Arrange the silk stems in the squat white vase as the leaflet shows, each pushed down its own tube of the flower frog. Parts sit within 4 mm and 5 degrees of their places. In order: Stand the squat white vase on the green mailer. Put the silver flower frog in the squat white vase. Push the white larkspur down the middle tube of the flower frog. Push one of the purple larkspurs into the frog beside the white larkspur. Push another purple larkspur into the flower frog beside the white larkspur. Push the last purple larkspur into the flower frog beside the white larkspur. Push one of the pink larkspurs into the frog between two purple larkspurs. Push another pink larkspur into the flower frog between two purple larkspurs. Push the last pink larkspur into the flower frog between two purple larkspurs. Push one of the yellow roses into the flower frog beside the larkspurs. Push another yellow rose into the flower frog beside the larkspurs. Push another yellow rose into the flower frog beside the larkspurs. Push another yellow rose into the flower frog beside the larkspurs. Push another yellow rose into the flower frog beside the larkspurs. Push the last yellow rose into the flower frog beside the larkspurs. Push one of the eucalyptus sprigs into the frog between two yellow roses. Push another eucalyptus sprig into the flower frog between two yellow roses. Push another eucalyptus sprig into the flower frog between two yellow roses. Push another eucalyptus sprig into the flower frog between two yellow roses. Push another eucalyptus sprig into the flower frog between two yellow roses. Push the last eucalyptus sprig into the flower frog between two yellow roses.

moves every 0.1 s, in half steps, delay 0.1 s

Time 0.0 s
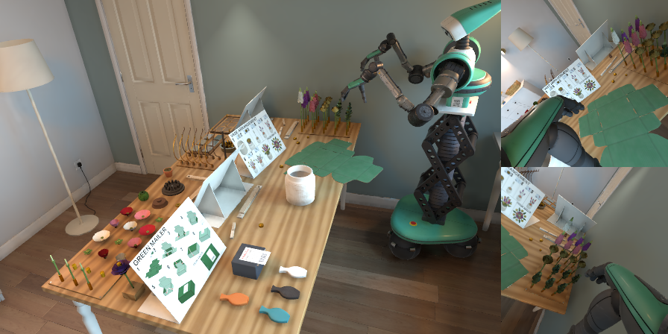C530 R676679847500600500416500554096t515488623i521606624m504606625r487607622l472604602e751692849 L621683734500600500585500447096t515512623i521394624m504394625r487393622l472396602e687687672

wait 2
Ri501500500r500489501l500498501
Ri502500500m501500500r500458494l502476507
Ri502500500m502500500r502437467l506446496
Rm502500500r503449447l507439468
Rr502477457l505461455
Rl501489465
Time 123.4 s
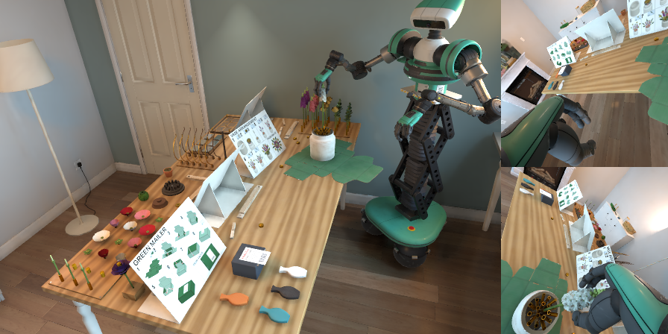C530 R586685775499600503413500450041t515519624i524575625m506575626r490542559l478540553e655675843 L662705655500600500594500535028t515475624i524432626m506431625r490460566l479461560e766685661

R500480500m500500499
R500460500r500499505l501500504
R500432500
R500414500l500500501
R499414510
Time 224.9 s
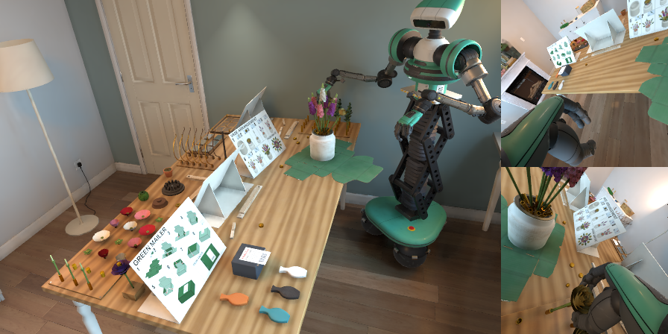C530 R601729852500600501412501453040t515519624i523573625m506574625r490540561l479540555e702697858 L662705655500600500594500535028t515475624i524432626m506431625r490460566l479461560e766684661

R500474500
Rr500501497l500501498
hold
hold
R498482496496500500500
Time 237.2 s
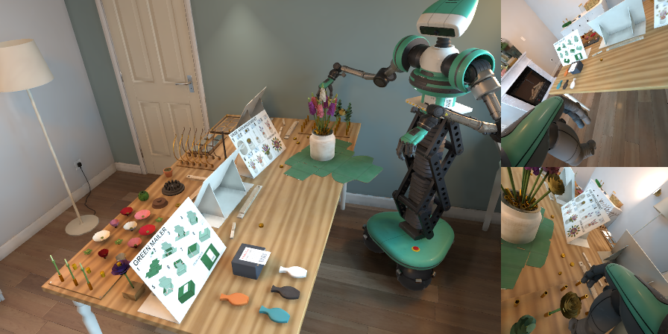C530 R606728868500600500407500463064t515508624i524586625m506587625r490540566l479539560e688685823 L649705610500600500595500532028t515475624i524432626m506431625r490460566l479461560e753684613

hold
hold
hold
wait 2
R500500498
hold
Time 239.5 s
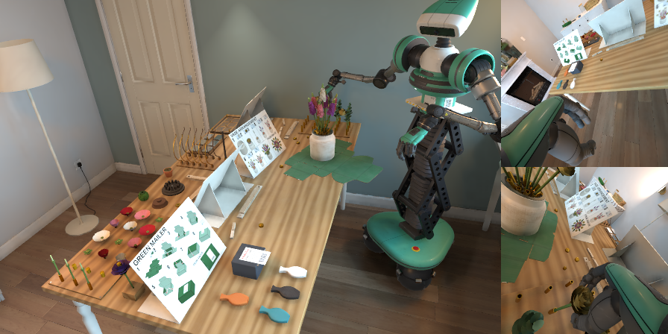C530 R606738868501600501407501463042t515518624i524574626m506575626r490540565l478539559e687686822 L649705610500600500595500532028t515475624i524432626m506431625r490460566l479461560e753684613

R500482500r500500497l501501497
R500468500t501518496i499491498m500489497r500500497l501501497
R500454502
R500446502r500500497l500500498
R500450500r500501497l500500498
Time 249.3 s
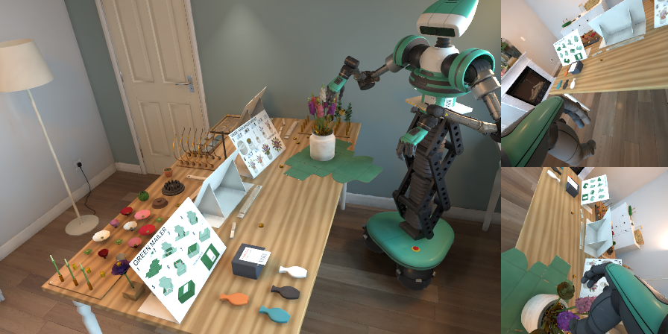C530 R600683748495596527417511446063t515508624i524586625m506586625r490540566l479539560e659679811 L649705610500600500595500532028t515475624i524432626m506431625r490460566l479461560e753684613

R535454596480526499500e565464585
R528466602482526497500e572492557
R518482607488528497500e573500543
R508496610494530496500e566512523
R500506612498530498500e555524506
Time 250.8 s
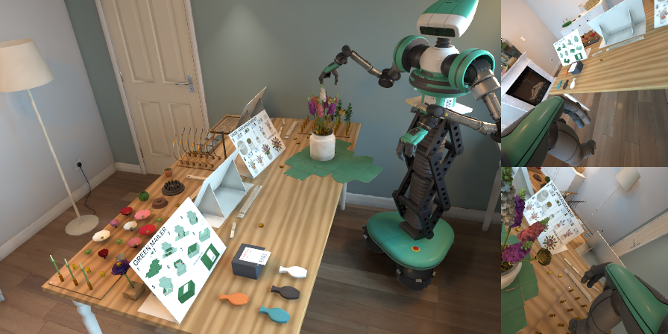C530 R604689831503599511402501518064t515507624i524586625m506586625r490540566l479539560e697687823 L649705610500600500595500532028t515475624i524432626m506431625r490460566l479461560e753685613

R514542603502524504500
R518544603502524504500
R520544601500522504500e520502497
R522546601498522504500
R524546601498522504500
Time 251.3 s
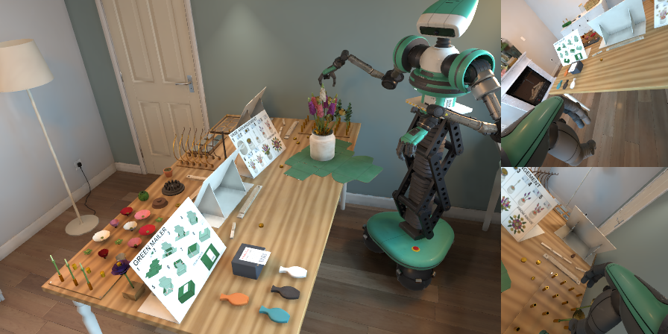C530 R607699858502599510408498539064t515507624i524586625m506586625r490540566l479539560e702688822 L649705610500600500595500532028t515475624i524432626m506431625r490460566l479461560e753684613

R525548598498522504500
R527550596498522504500
R527554592498524504500
R527558590496526504500
R524564582496526502500
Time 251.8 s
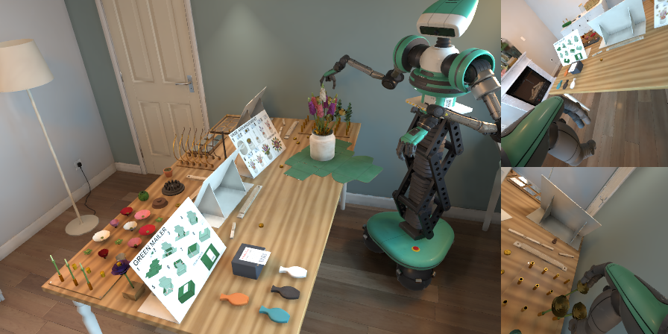C530 R614712884500600506418497558064t515507624i524586625m506586625r490540566l479539560e700688822 L649705610500600500595500532028t515475624i524432626m506431625r490460566l479461560e753684613

R523570570496528500500
R518564549496524500500
R508550525496518500500
R503530510498512500500
R502512502
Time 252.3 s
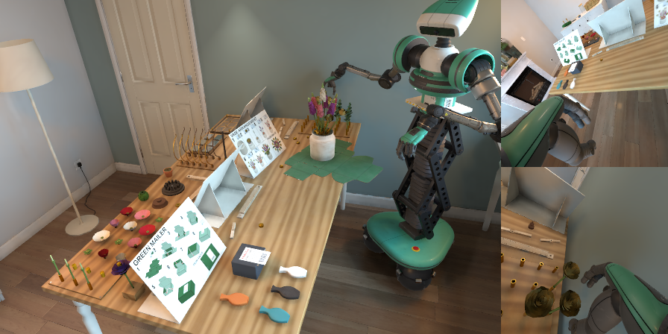C530 R618727898500600501431499573064t515507624i524586625m506586625r490540566l479539560e696687822 L649705610500600500595500532028t515475624i524432626m506431625r490460566l479461560e753684613

hold
hold
R500504500
R498520500
R498536498502500500500t500504500i500496500m500497500
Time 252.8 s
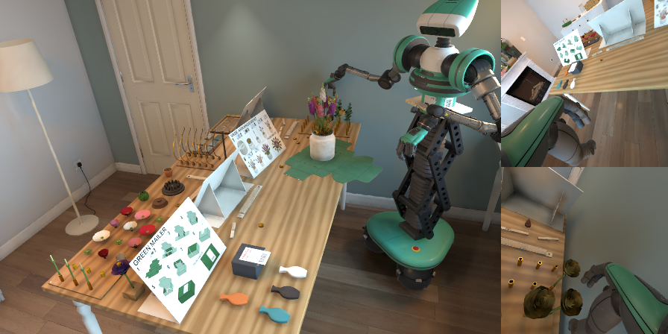C530 R618729898499600501433499574064t515507624i524586625m506586625r490540566l479539560e695688822 L649705610500600500595500532028t515475624i524432626m506431625r490460566l479461560e753684613

R498542496t500506500i500494500m500495500
R500538498m500495500
R500522498t500505500i500495500m500495500
R500506500t500504500i500495500m500495500
R500500500t500504500i500495500m500495500
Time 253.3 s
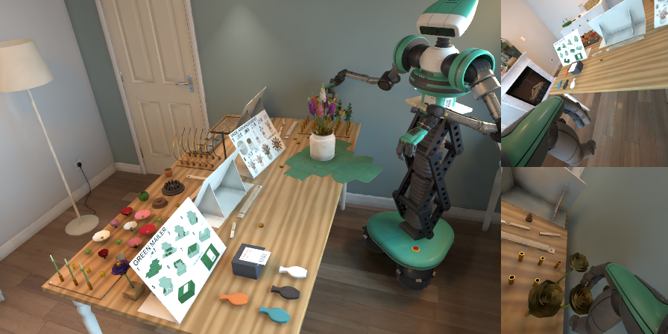C530 R617737898499600502433498574051t515514624i524579625m506580625r490540566l479539560e695689820 L649705610500600500595500532028t515475624i524432626m506431625r490460566l479461560e753684613

Rt500504500i500495500m500495500
Rt500504500i500496500m500495500
Rt500499500i500501500m500495500
Rm500495500
Rt500503500i499499500m500499500
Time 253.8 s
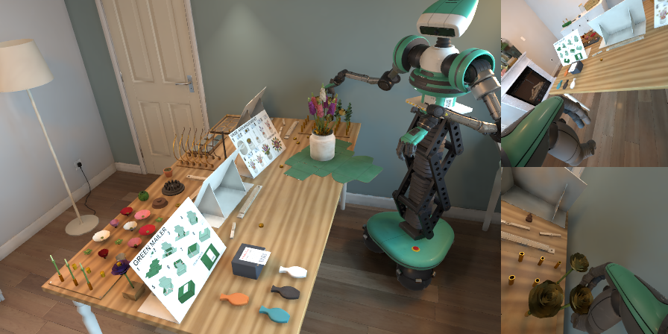C530 R617737898499600502433498574044t515516624i524575625m506573626r490540566l479539560e695689820 L649705610500600500595500532028t515475624i524432626m506431625r490460566l479461560e753684613

Rt501513499i499494500m500497499r500501498l500501498
R500498500t501520497i499491499m500494498r500500497l501500497
R500484500t501519496i499491498m500491497r500500497l501501497
R500466500t501519496i499489498m500489497r500500497l501501497
R500452500r500500497
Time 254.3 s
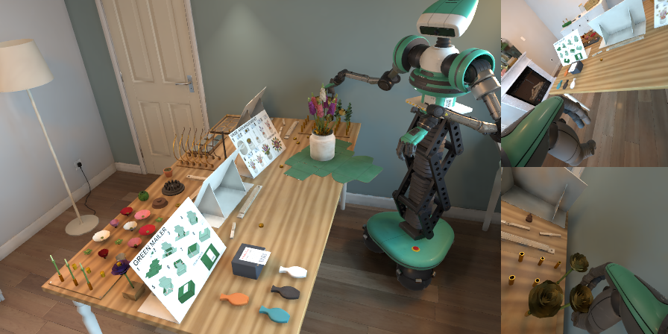C530 R617736898499600502433498574039t515519624i524574625m506573626r490540563l479539557e695689820 L649705610500600500595500532028t515475624i524432626m506431625r490460566l479461560e753684613

R502446500r500500497l500500498
R502450500r500500497l500500498
R500462500
R500480500r500501497l500501498
R500494502
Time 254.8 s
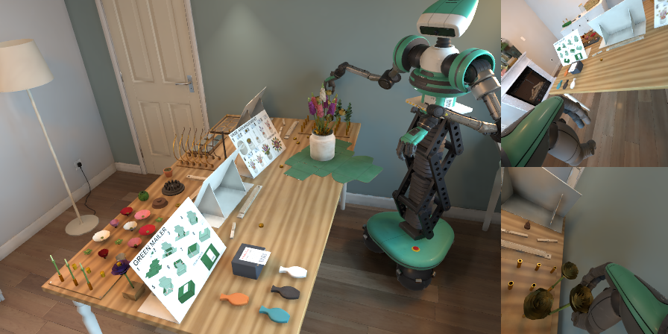C530 R618724898499600502433498574039t515519624i524573625m506572625r490540559l479540554e696688822 L649705610500600500595500532028t515475624i524432626m506431625r490460566l479461560e753684613

hold
Rr500501499l500501498
R498496498
R488484495500498498500
R471474492r499501499
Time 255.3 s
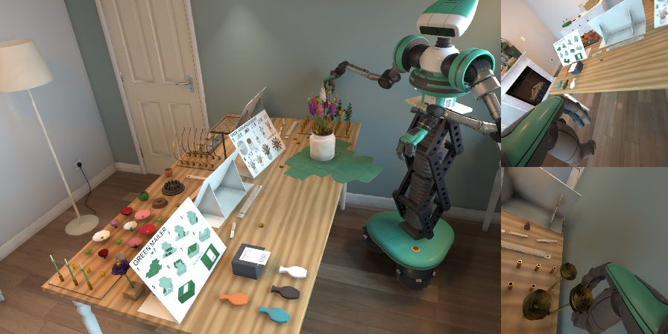C530 R617723898499600502433498574039t515519624i524573625m506572625r490542557l478542551e696687822 L649705610500600500595500532028t515475624i524432626m506431625r490460566l479461560e753684613

R445468482500496498500
R420468472500496496500
R407470461502496496500
R404474453502494496500
R407476443500494496500e446470504
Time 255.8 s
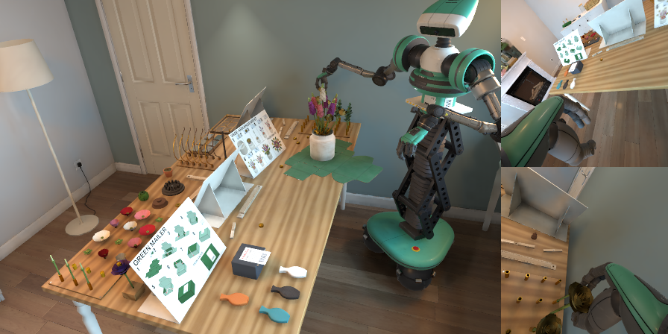C530 R599715890503600502430500572039t515519624i524573625m506572625r490542556l478542550e682681825 L649705610500600500595500532028t515475624i524432626m506431625r490460566l479461560e753684613

R413474436498494496500
R422474426496494494500
R432476417494494494500
R439476410493494492500
R447476404491494491500
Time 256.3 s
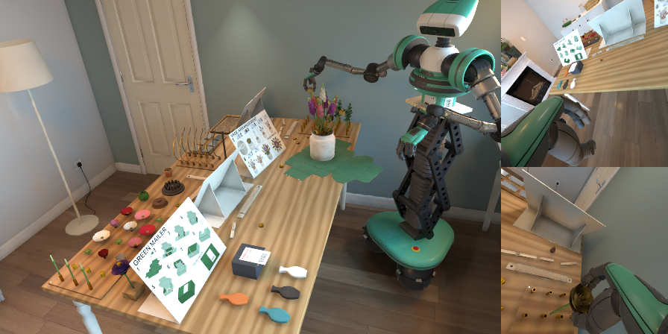C530 R578709870509600500427507568039t515519624i524573625m506572625r490542556l478542550e668675822 L649705610500600500595500532028t515475624i524432626m506431625r490460566l479461560e753684613

R457474401491494491500
R462476401491494491500
R464476398491494491500
R466474398491496491500
R468474398491496491500
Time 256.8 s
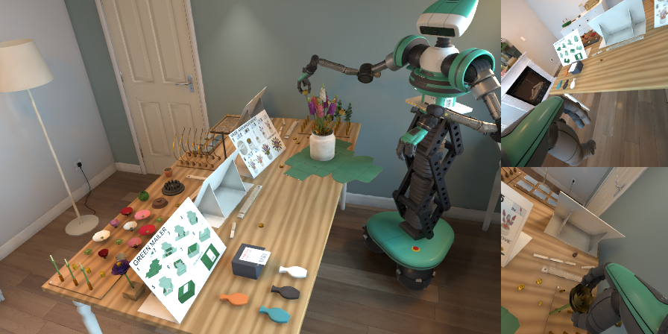C530 R569703846518598494425517564039t515519624i524573625m506572625r490542556l478542550e659673816 L649705610500600500595500532028t515475624i524432626m506431625r490460566l479461560e753684613

R466474398491496491500
R466474398493496490500
R466476398493496490500
R466476398493496490500
R466478398493496490500
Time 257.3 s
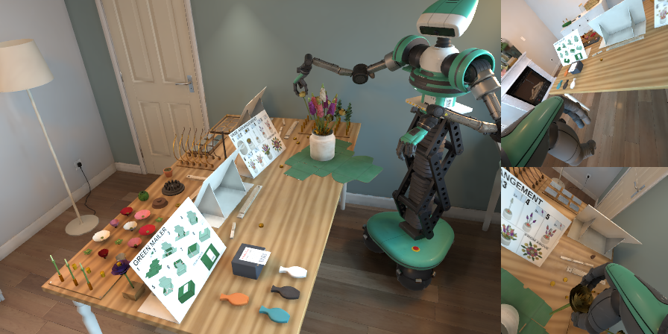C530 R560697818527596488426528561039t515519624i524573625m506572625r490542556l478542550e647669804 L649705610500600500595500532028t515475624i524432626m506431625r490460566l479461560e753684613

R467482402495496490500
R471488410497496492500
R480498425495496492500
R490508443495496492500
R499518464t500519496m500491497r500501500
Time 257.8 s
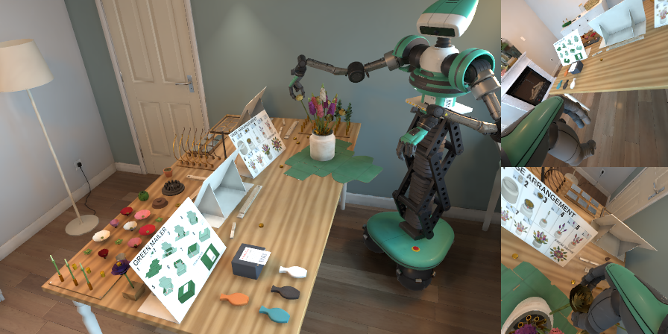C530 R553694791536592485427538556039t515519624i524573625m506572625r490542556l478542550e635660786 L649706609500600500595500532028t515475624i524432626m506431625r490460566l479461560e753684613

R509524483498498498500
R512522495
R508516497
R504508500
hold
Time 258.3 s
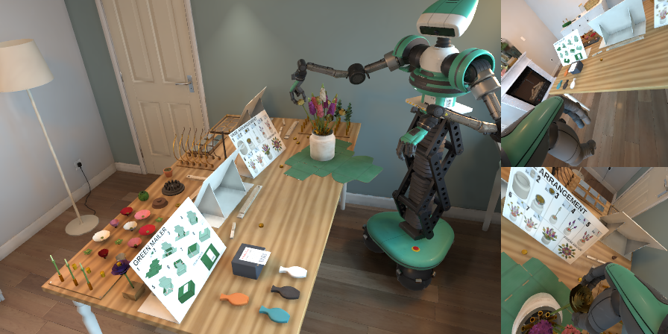C530 R554699787538591484427540555038t515519624i524573625m507572625r490543556l478542550e637664786 L649705610500600500595500532028t515475624i524432626m506431625r490460566l479461560e753684613

hold
R500502498
R502506498
R504508496
R504508496
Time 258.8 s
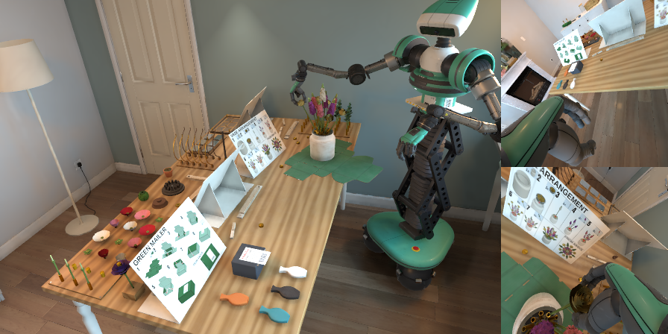C530 R555700787538591484427540555038t515519624i524573625m507572625r490543556l478542550e637665786 L649705610500600500595500532028t515475624i524432626m506431625r490460566l479461560e753684613

R504510496
R504508498
R502506500
R502506500500502500500
R504508500
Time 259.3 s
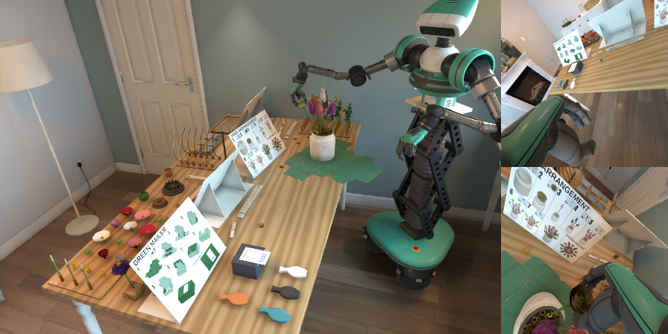C530 R555702786538591484427540555038t515519624i524573625m507572625r490543556l478542550e638666786 L649705610500600500595500532028t515475624i524432626m506431625r490460566l479461560e753684613

R504508500
R504508500t502519496m499491497
R506508498
R506508498
R504508498
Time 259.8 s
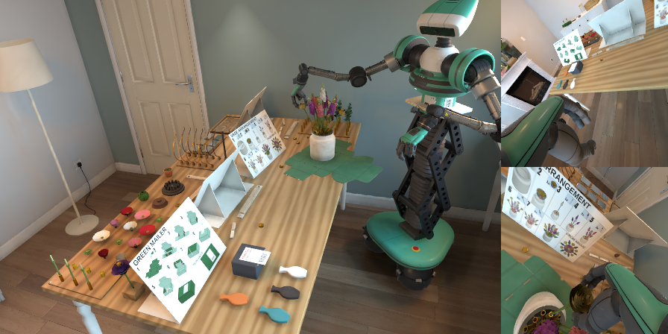C530 R556705786538591484427540555038t515519624i524573625m506572625r490543556l478542550e639668787 L649705610500600500595500532028t515475624i524432626m506431625r490460566l479461560e753684613

R504510500
R506510498
R506508498
R504508498
R504510500
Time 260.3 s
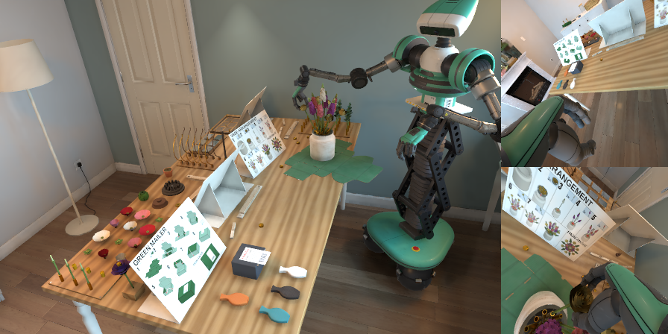C530 R558707785538591484427540555038t515519624i524573625m506572625r490543556l478542550e640671787 L649705610500600500595500532028t515475624i524432626m506431625r490460566l479461560e753684613

R504510500
R506508498
R506508498
R504508500
hold
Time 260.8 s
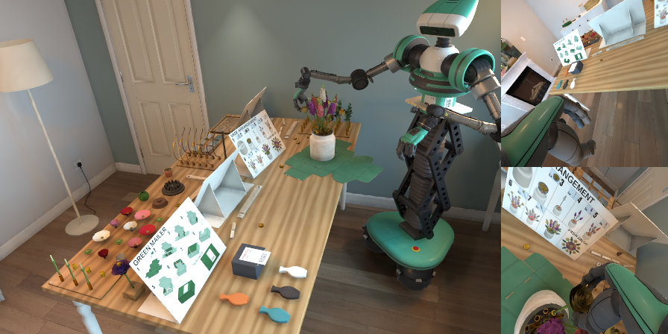C530 R559710785538591484427540555038t515519624i524573625m506572625r490543556l478542550e642673787 L649705610500600500595500532028t515475624i524432626m506431625r490460566l479461560e753684613

hold
Rt501510498i500495499m500496499
R502504498t500499500i500499500m500499500
Ri500501500m500501500
Rt500498500i500502500m500502500
Rt500498500i500503500m500504500
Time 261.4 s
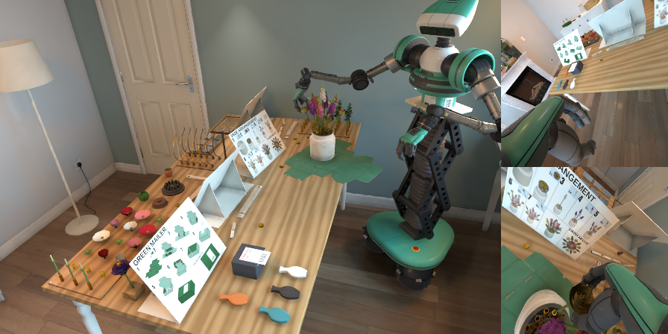C530 R559711785538591484427540555039t515518624i524573625m506571625r490543556l478542550e642673787 L649705610500600500595500532028t515475624i524432626m506431625r490460566l479461560e753684613

Rt500497500i500503500m500504500
Rt500493500i500507500m500509500r500498503l500499503
Rt500495500r500497504
Rr500498506l501498506
R498496502l501499503
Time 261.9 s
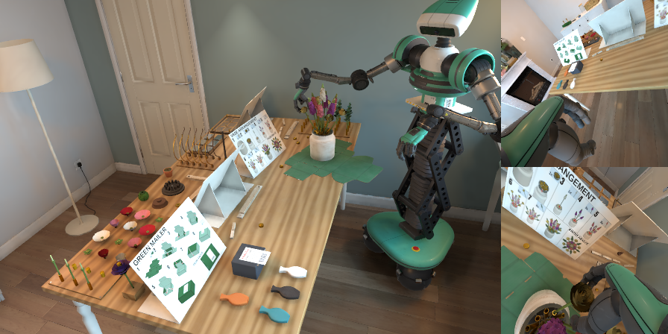C530 R559711785538591484427540555054t515512624i524581625m506581625r490541558l478541553e642673787 L649705610500600500595500532028t515475624i524432626m506431625r490460566l479461560e753684613

R492480505
R484464507m501500500r500500502l500500502
R479452510r500500502
R479448516502500502500t500498500i500503500m500503500r500500502
R489464541504504504500t500496500i500504500m500504500r500500502l500500502
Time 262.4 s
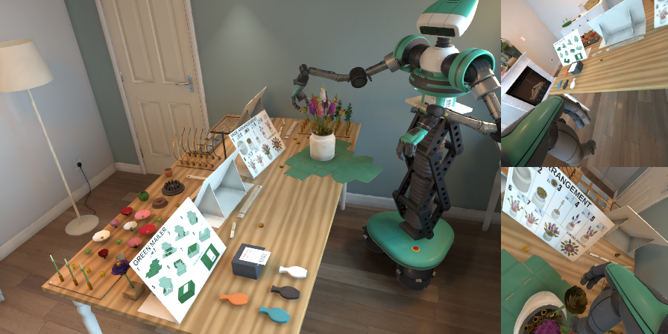C530 R556703787538591484427540555056t515511624i524582625m507582625r490540564l478540558e638666786 L649705610500600500595500532028t515475624i524432626m506431625r490460566l479461560e753684613

R503486568505508508500i500504500r500500502
R517504591503508508500
R524516605501506508500l501499501
R526522608503506508500
R528522606503508508500
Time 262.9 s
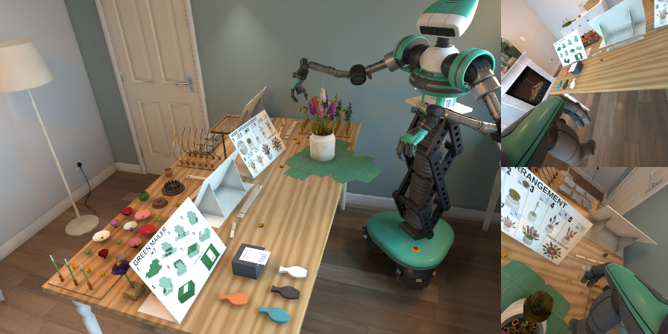C530 R557701805532594484428534560064t515507624i524586625m506586625r490540566l478539559e642668796 L649705610500600500595500532028t515475624i524432626m506431625r490460566l479461560e753684613

R530522604502508506500
R532524602502508506500
R534524604505508508500
R536524604505508508500
R540524603504508506500
